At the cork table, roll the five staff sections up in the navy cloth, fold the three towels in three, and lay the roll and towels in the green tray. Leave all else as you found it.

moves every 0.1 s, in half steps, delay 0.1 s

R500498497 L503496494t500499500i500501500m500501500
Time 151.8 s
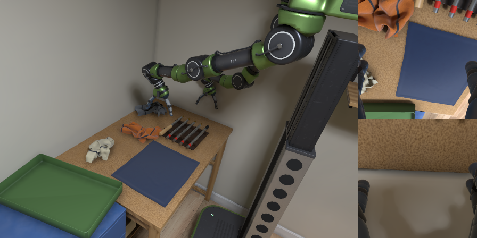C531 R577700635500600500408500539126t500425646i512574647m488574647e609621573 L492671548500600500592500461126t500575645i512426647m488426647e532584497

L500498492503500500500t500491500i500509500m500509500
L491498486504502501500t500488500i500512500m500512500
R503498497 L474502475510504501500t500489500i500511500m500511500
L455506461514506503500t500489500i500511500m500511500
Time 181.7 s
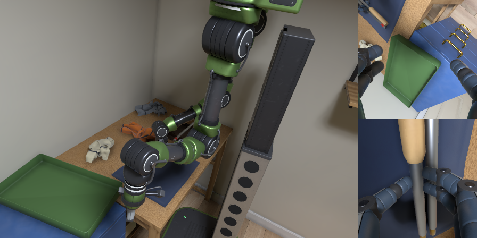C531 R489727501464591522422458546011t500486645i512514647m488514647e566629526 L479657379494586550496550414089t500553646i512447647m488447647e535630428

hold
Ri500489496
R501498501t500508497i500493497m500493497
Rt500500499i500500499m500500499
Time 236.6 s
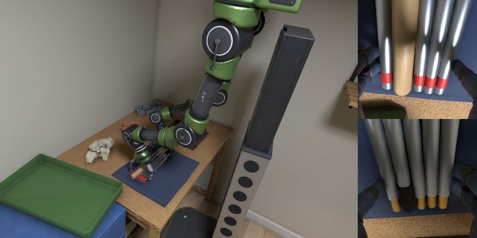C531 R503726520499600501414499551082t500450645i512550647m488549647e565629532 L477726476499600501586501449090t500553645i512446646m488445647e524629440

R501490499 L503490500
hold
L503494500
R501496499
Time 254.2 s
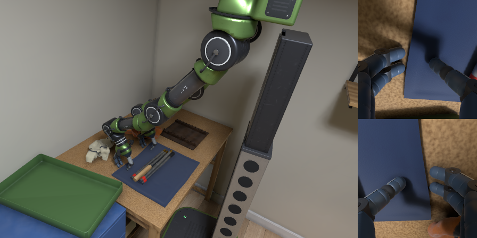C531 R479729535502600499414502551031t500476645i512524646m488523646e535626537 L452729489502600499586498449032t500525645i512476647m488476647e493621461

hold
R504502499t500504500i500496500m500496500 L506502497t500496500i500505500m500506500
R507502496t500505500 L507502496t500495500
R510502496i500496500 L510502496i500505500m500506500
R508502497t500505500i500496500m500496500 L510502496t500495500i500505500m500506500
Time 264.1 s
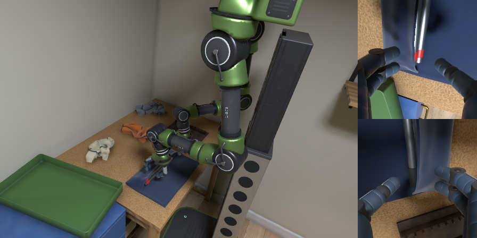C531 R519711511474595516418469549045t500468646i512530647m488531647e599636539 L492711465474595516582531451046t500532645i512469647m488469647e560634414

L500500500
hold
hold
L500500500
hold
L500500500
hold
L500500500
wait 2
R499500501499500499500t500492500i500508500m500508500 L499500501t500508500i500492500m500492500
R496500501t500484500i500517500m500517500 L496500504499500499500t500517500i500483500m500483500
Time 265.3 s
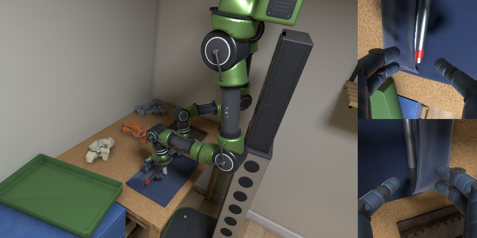C531 R519711511473595516418469549046t500468646i512531647m488531647e599636539 L492711465473595516582531451046t500532645i512469647m488469647e560634415

R490500504497500497500t500477500i500524500m500524500 L492500509499500496500t500524500i500476500m500476500
R486500509497500494500t500474500i500526500m500526500 L489500511497500494500t500526500i500474500m500474500
R480500511496500493500t500480499i500523499m500522499 L485500516497500494500t500520500i500478500m500480500
R477500511496500493500t500486499i500514499m500514499 L480500517496500493500t500513499i500486499m500486499
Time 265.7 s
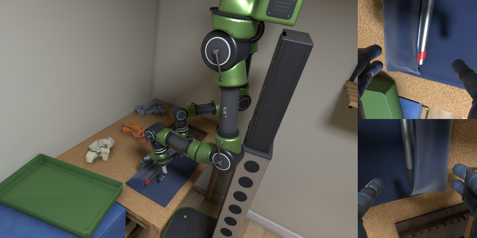C531 R517711512476596515418472549100t500441646i512558647m488558647e598636538 L490711467476596515582528451101t500560646i512442648m488442647e557634416

R477502511496500493500 L479500518496500493500
R477502511496500493500 L479502516494500492500
R479504513496500493500 L480502514496500493500m500499500
R479504513496500493500 L482504513496500493500t500501500
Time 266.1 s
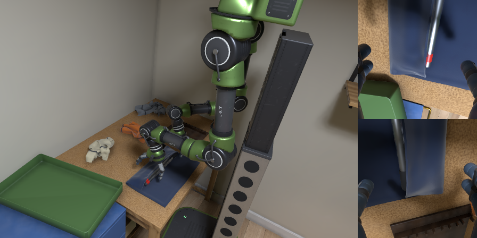C531 R513711514480597512416477550119t500431645i512567647m488568647e593637535 L487712470480597512584524450119t500568645i512432647m488432647e552636420

R480506511497500492500 L482506513496500493500
R482508510497500492500 L483508511494500492500
R482512510496500493500 L483512511494500492500
R483516511496500493500 L483516511496500493500
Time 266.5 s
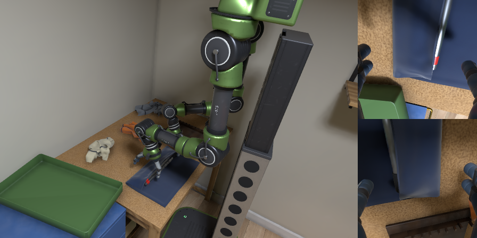C531 R510713516485598509415482550120t500431645i512568647m488568647e588637534 L484713472484598509585518450120t500569645i512432647m488432647e546637425

R487518510496500493500 L484518510496500493500
R489518509496500493500 L489518509497500494500
R493514504 L493514504497500494500
R494508503 L494508503
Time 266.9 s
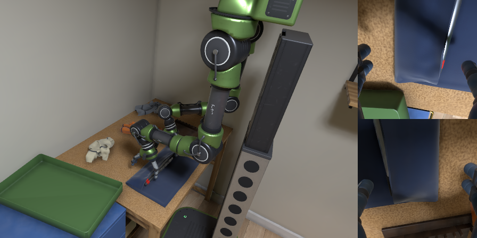C531 R507716518489599506415487551120t500431645i512568647m488568647e581638532 L481716474489599507585513449120t500569645i512432647m488432647e540638430

R499504501 L499504501
hold
hold
hold
hold
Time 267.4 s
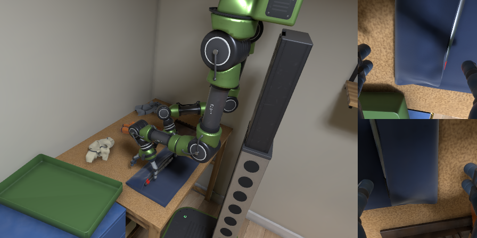C531 R507717518489599506415487551120t500431645i512568647m488568647e581638532 L480717474490599506585512449120t500569645i512432647m488432647e539638430

hold
L503498500
hold
L504498499
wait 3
R501502499499500499500 L500502500499500499500
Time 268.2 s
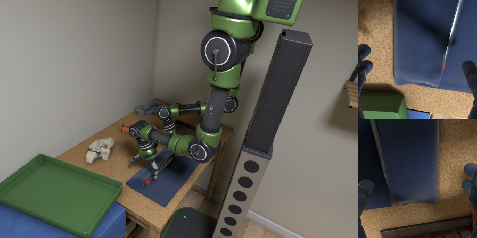C531 R507717518489599506415487551120t500431645i512568647m488568647e581638532 L481717474490599506585512449120t500569645i512432647m488432647e539638430

R500508500499500496500 L500508500
R500516500497500494500 L500516500497500494500
R500524500496500493500 L501524499496500493500
R500530500494500492500 L500530500494500492500
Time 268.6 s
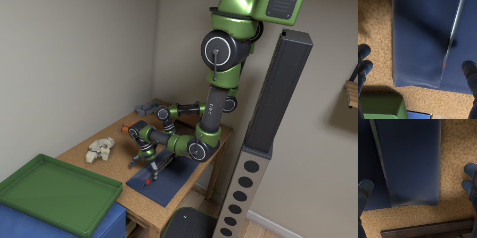C531 R507719518492600505414490551120t500431645i512568647m488568647e579638532 L480719474492599505586510449120t500569645i512432647m488432647e538638431

R500536500493500490500 L501536501493500490500
R501536501494500489500 L501536501494500489500
R501532501494500492500 L501534501496500490500
R503524500496500493500 L500524500497500494500
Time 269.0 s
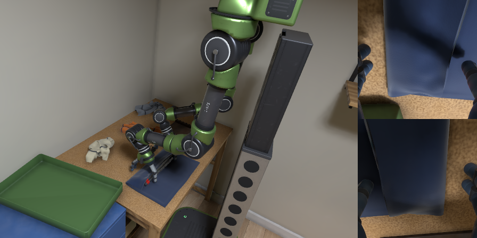C531 R507725518498600502414497551120t500431645i512568647m488568646e574637532 L480725474498600502586503449120t500569645i512432647m488432647e533637435

R501516499 L501516499497500497500
hold
hold
hold
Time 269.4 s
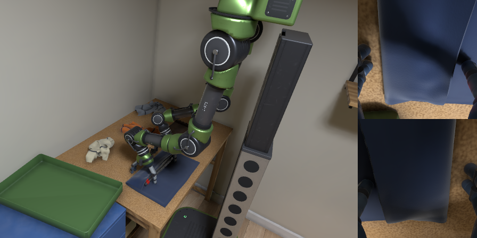C531 R507728518500600500414500551120t500431645i512568647m488568647e570637532 L480728474500600500586500449120t500569645i512432647m488432647e530637437

hold
R499500501t500509500i500492500m500491500 L499500501t500491500i500508500m500508500
R497500503t500513500i500488500m500488500 L497500503t500487500i500512500m500512500
R497500503t500512500i500488500m500488500 L496500504t500488500i500512500m500511500
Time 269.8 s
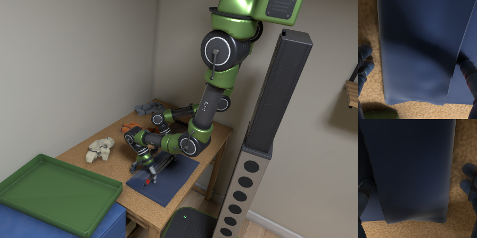C531 R506728518500600500414500551110t500436645i512563647m488563647e570637532 L480728474500600500586500449111t500564646i512437647m488437647e530637437

R497498503t500512500i500488500m500488500 L497498503t500488500i500512500m500511500
R497498503t500497500i500488500m500488500 L497498503i500512500m500512500
R496500501i500488500m500488500 L496498501t500502500i500512500m500512500
R497500503t500494500i500488500m500488500 L494500503i500512500m500512500
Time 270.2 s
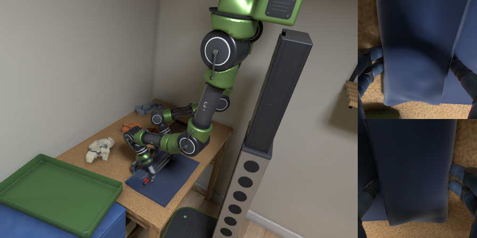C531 R505728519500600500414500551087t500442645i512546647m488546647e569637532 L479728474500600500586500449082t500552645i512454647m488453647e529637437

R497500503t500501500i500499500m500499500 L494500503i500511500m500512500
R497500503t500508501i500499500m500499500 L497500503t500493500i500501500m500501500
R497500503t500503500i500497500m500497500 L497498503t500484500i500503500m500503500
R494498503t500499500i500495500m500495500 L497498503t500478499i500508499m500507499
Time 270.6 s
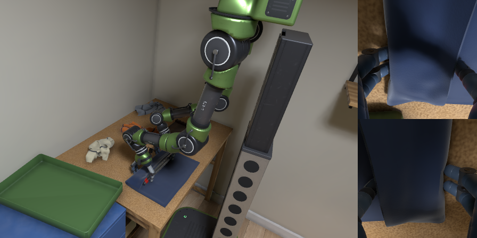C531 R505728519500600500414500551081t500444646i512543647m488542647e569637532 L478728475500600500586500449076t500554645i512460647m488460647e528637438

Ri500495500m500495500 L497498503t500480499i500512499m500511499
R497500503t500499500i500495500m500495500 L497500503t500483498i500514498m500513498
R497500503t500507501 L497500503t500485498i500514498m500514498
R496500504t500503500 L496500501t500490499i500510499m500511499
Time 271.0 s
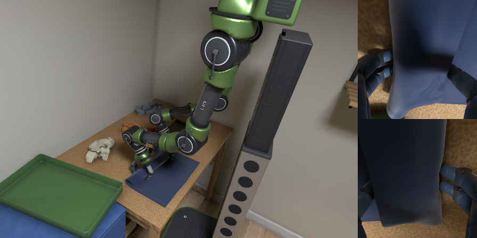C531 R504728520500600500414500551077t500442646i512537647m488537647e568637532 L478728475500600500586500449050t500535645i512469646m488468646e527637439

Rt500510500 L496498501t500493499i500507499m500508499
R499500501t500510499 L497498503t500495500i500505500m500506500
Rt500501500i500497500m500497500 Lt500496500i500504500m500505500
R500498500t500506500i500490499m500491499 Lt500497500i500503500m500504500
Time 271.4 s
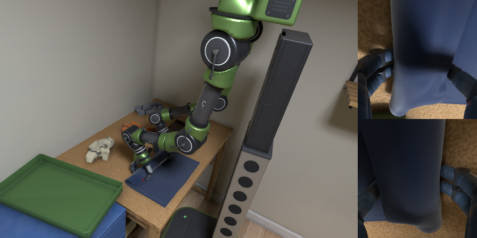C531 R503728520500600500414500551066t500452646i512535647m488535647e567637532 L477728476500600500586500449050t500537645i512470647m488469647e526636439

R500498500t500512500i500485498m500486498 Lt500497500m500503500
Rt500516498i500486497m500486497 L501500499t500498500i500502500
Rt500515498i500487498m500487498 Lm500502500
Rt500511498i500490498m500490498
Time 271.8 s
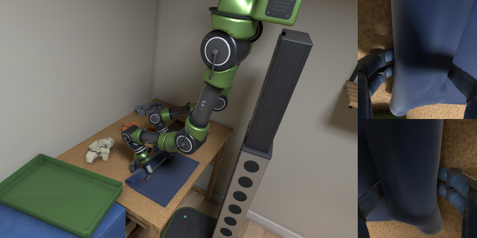C531 R503728520500600500414500551050t500458645i512526646m488526646e567637532 L477728476500600500586500449051t500537646i512470647m488469647e526636439

Rt500507499i500492499m500492499 Lt500498500i500502500
Rt500505499i500493499m500494499
Rt500504500i500495500m500495500
Rt500503500i500497500m500498500 Lt500499500i500500499m500500499
R504498499t500501500i500506500m500506500 L504498499t500503500i500495500m500495500
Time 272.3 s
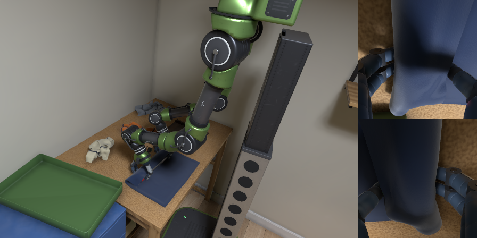C531 R503728520500600500414500551051t500457645i512525647m488525646e567637532 L477728476500600500586500449051t500537646i512470647m488469647e526636439

R506496497t500499500i500516500m500516500 L506496497t500507500i500488500m500489500
R507494496t500497500i500519500m500519500 L507494499t500508500i500487500m500487500
R506494497 L507494499
hold
